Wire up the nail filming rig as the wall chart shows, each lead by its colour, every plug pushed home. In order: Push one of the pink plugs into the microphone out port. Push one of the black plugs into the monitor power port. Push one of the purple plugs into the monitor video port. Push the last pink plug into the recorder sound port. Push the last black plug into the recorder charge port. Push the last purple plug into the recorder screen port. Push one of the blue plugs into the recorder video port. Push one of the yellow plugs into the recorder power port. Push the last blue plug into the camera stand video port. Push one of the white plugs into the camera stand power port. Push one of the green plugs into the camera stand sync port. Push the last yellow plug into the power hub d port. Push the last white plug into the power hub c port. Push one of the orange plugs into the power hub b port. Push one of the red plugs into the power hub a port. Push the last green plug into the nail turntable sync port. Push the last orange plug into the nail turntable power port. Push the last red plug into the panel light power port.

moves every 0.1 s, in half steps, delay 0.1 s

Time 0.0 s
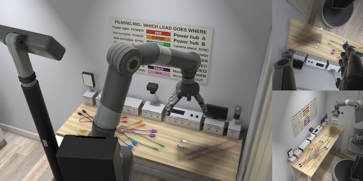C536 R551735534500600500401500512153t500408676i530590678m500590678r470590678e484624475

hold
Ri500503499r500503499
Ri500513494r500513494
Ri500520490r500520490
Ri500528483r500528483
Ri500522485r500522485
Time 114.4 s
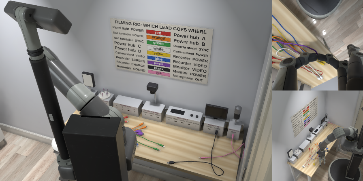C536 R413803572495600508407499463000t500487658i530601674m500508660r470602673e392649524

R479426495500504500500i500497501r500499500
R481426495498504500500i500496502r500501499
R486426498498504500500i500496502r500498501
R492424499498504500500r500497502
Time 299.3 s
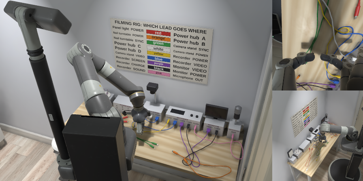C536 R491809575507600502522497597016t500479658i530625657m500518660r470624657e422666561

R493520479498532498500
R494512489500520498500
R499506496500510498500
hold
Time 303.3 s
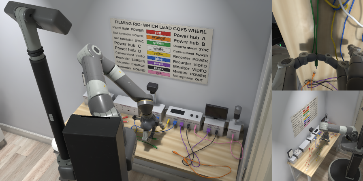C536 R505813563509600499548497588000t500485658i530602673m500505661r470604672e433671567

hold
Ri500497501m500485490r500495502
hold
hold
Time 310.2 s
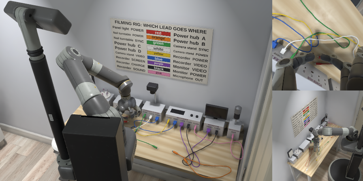C536 R467804596503600504408504462016t500479658i530624658m500518660r470625657e409665553

R423502462501430506500
R421504463499430508500e474482470
R421514463499432508500e473496476
R424524466499434508500e473502480
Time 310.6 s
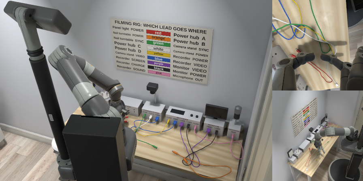C536 R449806588495600503440500420016t500479658i530624658m500518660r470625657e402661546

R434530470497442506500e476510486
R445530475497452506500e479518493
R462524484497466506500
R479516491499480504500
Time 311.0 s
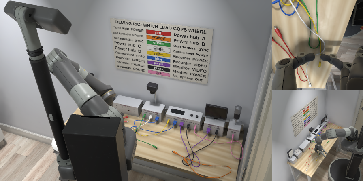C536 R437812583492600499472497404016t500479658i530624658m500518660r470625657e398664544

R490508496500492502500
R496502497500498500500
hold
R500500500500500500500
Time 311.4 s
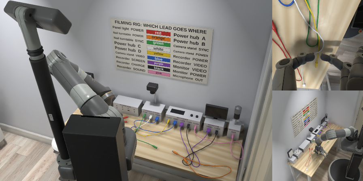C536 R435813582491600499478497402016t500479658i530624658m500518660r470625657e397665544

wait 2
R486506502500502500500
R467516505500504500500
R448526508500508500500
R436532508500510500500
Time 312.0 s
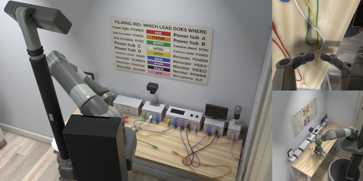C536 R432815583491600499477497403016t500479658i530624658m500518660r470625657e396666544

R442532507500510500500
R457532505500506500500
R475526504
R491518503t500505500m500496500e492518501
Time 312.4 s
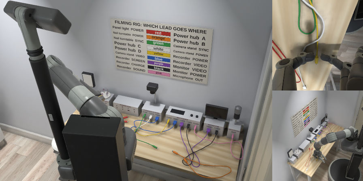C536 R420822584491600499470496405016t500479658i530624658m500518660r470625657e392671542

R500510500t500506500m500495500
Rm500495500
Rt500504500m500495500
R500500500500502500500t500503500m500495500
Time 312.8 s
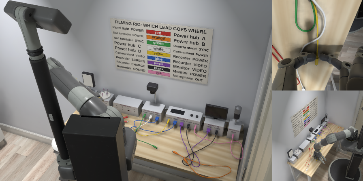C536 R419825585491600499470496405007t500484658i530624658m500514660r470625657e390674542

Rt500503500m500495500
Rt500499500m500499500
Rt500501498i500499500m500495497r500498502
Rt500503498i500497503m500493496r500495504
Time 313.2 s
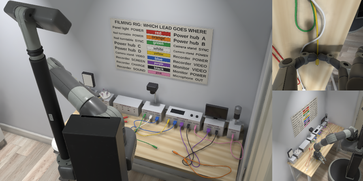C536 R419825585491600499470496405002t500486658i530624658m500511661r470625657e390674542

R500496500t500504498i500495504m500493496r500494505
R500490500t500505498i500496503m500493496r500494505
R502478500i500496503m500492496r500492506
R502468500i500492506m500493496r500492506
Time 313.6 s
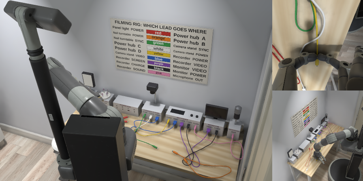C536 R418824585491600499470496405000t500486657i530618663m500509659r470619662e390673542

R500462500t500504498i500492506m500494497r500492506
R498460500i500492505r500492505
R500470498i500492505r500492505
R502484500i500493504
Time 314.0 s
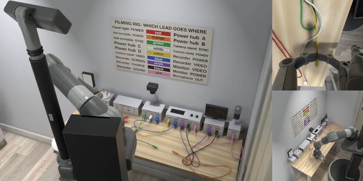C536 R418816585491600499469497405000t500487657i530610669m500509659r470610669e391666539

R500494500i500492504r500493504
hold
Ri500494503r500495502
Ri500494503r500497501
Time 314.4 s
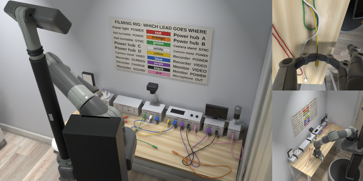C536 R419814585491600499469496405000t500487657i530601674m500509659r470601674e391664538

R502498500r500497501
R504492501500504500500r500496502
R508484501500510500500
R516470502500518498500
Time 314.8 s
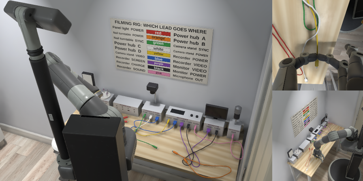C536 R419813585491600499468496405000t500487657i530595676m500509659r470597675e392664538

R524456504500526498500
R531444507501536496500t500504498m500494497e507464479
R539440510499544496500t500505498m500492496e507466479
R552440514497552495500t500505497m500491495e514470488
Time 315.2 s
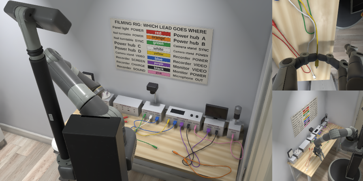C536 R424804586493600502450498413000t500487657i530595676m500509659r470595676e394657535

R566444520497558493500t500506497m500490494
R577458528497562493500t500507496m500488493
R582474533495562495500t500508495m500487492
R589496540495562495500
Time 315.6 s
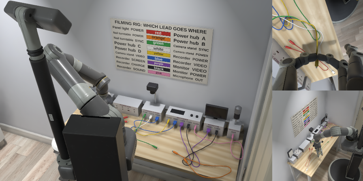C536 R438792590497600502418499443000t500487657i530595676m500509660r470595676e398652534

R590514546495560495500
R585528550495560495500
R579538549497558495500
R568546545496550497500
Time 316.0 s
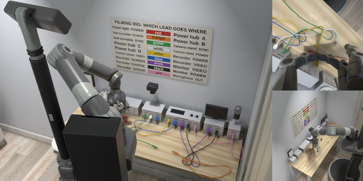C536 R457794599500600498401500487000t500487657i530595676m500508660r470595677e405660548

R554550543498542500500
R541552537498534500500
R532550529498526498500
R519542521500514498500
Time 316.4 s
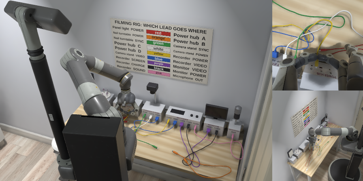C536 R470805609500600495402501521000t500487657i530595676m500508659r470595677e414673560

R510536514502506500500
R505528509502504500500
R503522507e501522506
R501514504
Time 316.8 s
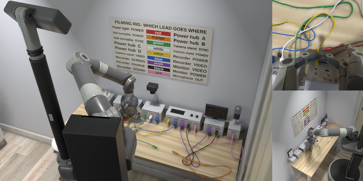C536 R473814612500600494404502529000t500487657i530595676m500508659r470595677e418682565

R500506502
R500502500
hold
hold
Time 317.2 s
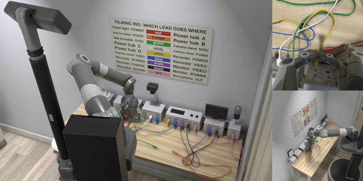C536 R473815613500600495404502529000t500487657i530595676m500508659r470595677e418683565

hold
R503502507
R504502511
R504502511
R505502509
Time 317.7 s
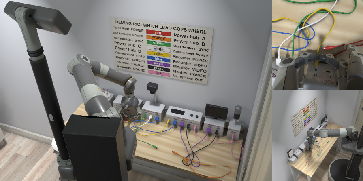C536 R474816614500600494404502529000t500487657i530595676m500508659r470595677e418683566

R505504507
R503504507
R501504506
R501504506
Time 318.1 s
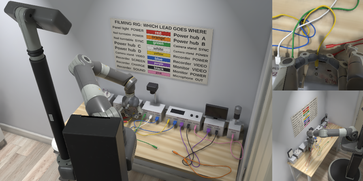C536 R475816616500600494404502529000t500487657i530595676m500508659r470595677e419685567

R499498508
R499492508
R498490510
R498490514
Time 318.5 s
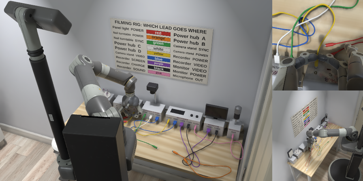C536 R475816617500600494404502529000t500487657i530595676m500508659r470595677e420685567

R501492518
R505494521
R507496521
R507496521
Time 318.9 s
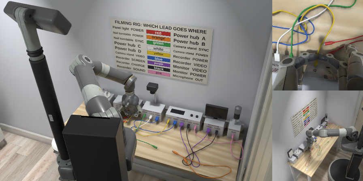C536 R475815618500600494404502529000t500487658i530595676m500508660r470595677e420685567

R505498517
hold
hold
R501496508t500507495i500503499m500488493r500503499
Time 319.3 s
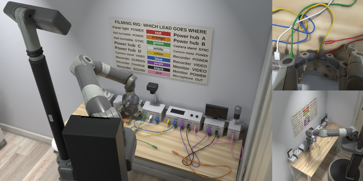C536 R475815619500600494404502528000t500487658i530595676m500508659r470595676e421686567

R498496502t500502498i500514492m500497497r500508496
Rt500495500i500523486m500506500r500518490
Rt500493501i500520487m500510501r500517490
R500496500t500492500i500517487m500511501r500515490
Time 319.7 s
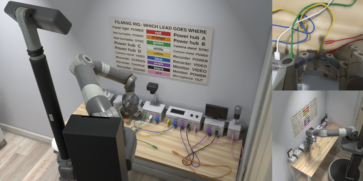C536 R475815619500600495404502528002t500485658i530611667m500510659r470607671e420685567

R498494498i500510492m500506501r500512491
R495486491t500497500r500516486
R488476486500496500500t500499500r500509492
R472468482500486500500t500501500r500503497
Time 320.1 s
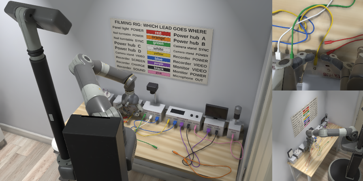C536 R474813618500600495404502529016t500479658i530624657m500518660r470622660e419683566

R453466479502476500500
R426468480504464501500r500502498
R407474484504450501500
R391486487504440503500e441476450
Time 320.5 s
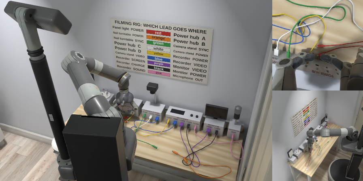C536 R461806614501600497400501506016t500480658i530625657m500518660r470622659e408673557

R382496490504434503500
R380500492504432503500
R380500490503432505500
R380500492503432507500
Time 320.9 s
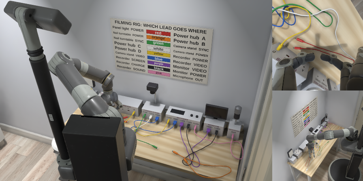C536 R438804612500600500408500462016t500480658i530625657m500518660r470623659e399670549

R380504492503432507500
R382514492503432507500
R388522493503436507500e473516480
R404528493501444506500e478524488
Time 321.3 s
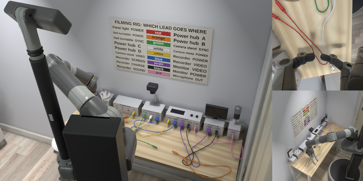C536 R411806611495600501440498420016t500480658i530625657m500518660r470623659e392669541

R420530494499456506500e484526496
R448526498499470504500
R470518497501482504500
R486508498
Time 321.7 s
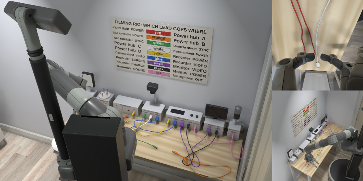C536 R393813610492600499473496404016t500480658i530625657m500518660r470623658e388675540

R496502499500498502500
R498500502
hold
R500500500
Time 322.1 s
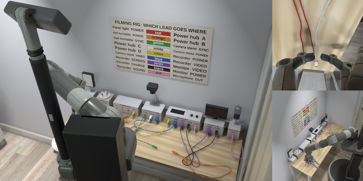C536 R391813609491600499475496403016t500480658i530625657m500518660r470623658e388676540

hold
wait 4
R502498500
hold
hold
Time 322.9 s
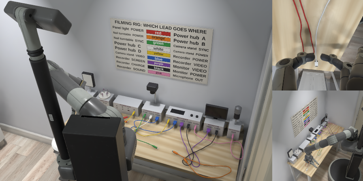C536 R391813609490600499475496403016t500480658i530625657m500518660r470623658e388676540

hold
R488508502500498500500
R470516508500494500500
R454526511500492500500
